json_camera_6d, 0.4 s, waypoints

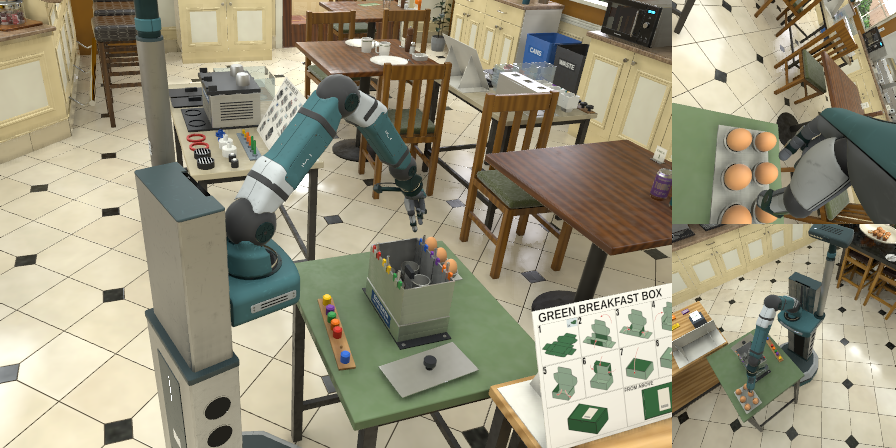R 245 -1 1754, 15 94 31, 41 -35 84, 27, tips 15 17 125, 15 75 126, 6 43 75. Base. Camera 1033, 5 -86 -51
{"arm": {"position": [0.245, -0.001, 1.754], "rotation": [-0.899, -0.002, 0.438, 0.411, -0.346, 0.843], "gripper": 0.027, "thumb": [0.015, 0.017, 0.125], "index": [0.015, 0.075, 0.126], "middle": [0.006, 0.043, 0.075]}, "base": [0.000, 0.000, 0.000]}

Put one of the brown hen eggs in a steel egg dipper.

{"arm": {"position": [0.305, 0.023, 1.868], "rotation": [-0.853, 0.371, 0.366, 0.150, -0.497, 0.854], "gripper": 0.027, "thumb": [0.015, 0.017, 0.125], "index": [0.015, 0.076, 0.126], "middle": [0.006, 0.043, 0.075]}, "base": [0.000, 0.000, 0.000]}
